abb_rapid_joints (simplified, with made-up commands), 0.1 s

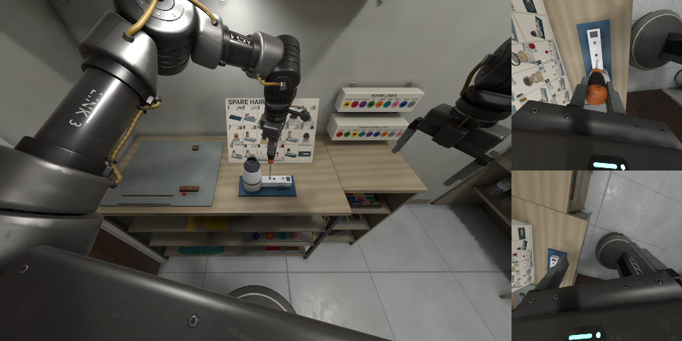R joints 141 35 -133 111 -68 34 -157, 484 -310 342, 0 0 -100, -73 -69 0, 110. L joints 116 -1 -125 77 -60 33 71, 584 55 232, 0 -1 -100, -99 13 0, 31. Torso joints 749. Base. Camera 125 17 641, 64 14 -76, 21 -98 0
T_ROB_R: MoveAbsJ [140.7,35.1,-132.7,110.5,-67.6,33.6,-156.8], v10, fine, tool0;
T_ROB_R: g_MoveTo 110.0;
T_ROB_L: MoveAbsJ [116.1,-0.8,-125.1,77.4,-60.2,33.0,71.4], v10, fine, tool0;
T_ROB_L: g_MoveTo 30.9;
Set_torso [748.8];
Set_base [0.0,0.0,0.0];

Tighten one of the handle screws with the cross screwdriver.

T_ROB_R: MoveAbsJ [140.7,35.0,-132.8,110.3,-67.6,33.6,-156.9], v10, fine, tool0;
T_ROB_L: MoveAbsJ [117.8,-1.9,-129.4,78.7,-54.8,34.9,47.8], v200, fine, tool0;
T_ROB_L: g_MoveTo 0.2;
